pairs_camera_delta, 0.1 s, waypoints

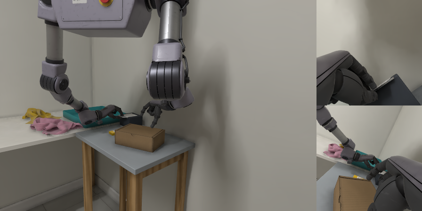R -50 67 918, -48 82 32, -50 -55 67, 52, tips 15 1 124, 25 91 126, 5 43 74, -11 40 66, -27 38 60. L -246 68 1250, 61 44 66, -43 88 -19, 2, tips 15 -37 125, 21 -54 126, 5 -55 126, -11 -40 66, -27 -38 59. Base. Camera 391, 4 -98 -19

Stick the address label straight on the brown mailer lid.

R: position x=+0 y=+0 z=+1 rotation rx=-0.7 ry=+0.3 rz=-0.5 grip=-1 thumb thumb_x=+0 thumb_y=+0 thumb_z=+0 index index_x=+0 index_y=-1 index_z=+0 middle middle_x=+0 middle_y=+0 middle_z=+0 ring ring_x=+0 ring_y=+0 ring_z=-1 little little_x=+0 little_y=+0 little_z=+0 | L: position x=+2 y=+1 z=+1 rotation rx=-0.4 ry=+0.0 rz=+0.1 grip=-2 thumb thumb_x=+1 thumb_y=-7 thumb_z=-3 index index_x=+0 index_y=+2 index_z=-2 middle middle_x=+0 middle_y=+3 middle_z=-3 ring ring_x=+0 ring_y=+0 ring_z=-2 little little_x=+0 little_y=+0 little_z=-1 | base forward=+0 left=-1 turn_left=+0.0
